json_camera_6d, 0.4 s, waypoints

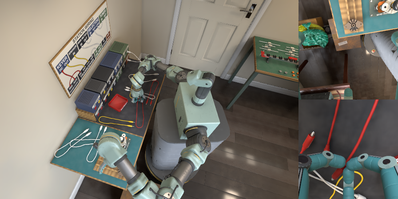R -94 6 1384, -5 56 83, -99 -14 3, 3, tips 0 -14 132, 4 3 132, -9 6 131. L -158 300 850, -5 56 83, -6 -83 55, 142, tips 0 82 147, 71 -41 147, -71 -41 147. Base. Camera 1190, 5 -56 -83
{"right": {"position": [-0.094, 0.006, 1.384], "rotation": [-0.130, 0.818, -0.560, -0.990, -0.135, 0.032], "gripper": 0.003, "thumb": [0.000, -0.014, 0.132], "index": [0.004, 0.003, 0.132], "middle": [-0.009, 0.006, 0.131]}, "left": {"position": [-0.158, 0.300, 0.850], "rotation": [-0.997, 0.019, -0.074, -0.057, -0.830, 0.554], "gripper": 0.142, "thumb": [0.000, 0.082, 0.147], "index": [0.071, -0.041, 0.147], "middle": [-0.071, -0.041, 0.147]}, "base": [0.000, 0.000, 0.000]}

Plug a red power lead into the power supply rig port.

{"right": {"position": [-0.110, -0.007, 1.352], "rotation": [-0.081, 0.826, -0.558, -0.995, -0.102, -0.006], "gripper": 0.000, "thumb": [0.000, -0.010, 0.130], "index": [-0.001, 0.000, 0.128], "middle": [-0.006, 0.003, 0.129]}, "left": {"position": [-0.158, 0.300, 0.850], "rotation": [-0.997, 0.019, -0.074, -0.057, -0.830, 0.555], "gripper": 0.142, "thumb": [0.000, 0.082, 0.147], "index": [0.071, -0.041, 0.147], "middle": [-0.071, -0.041, 0.147]}, "base": [0.000, 0.000, 0.000]}
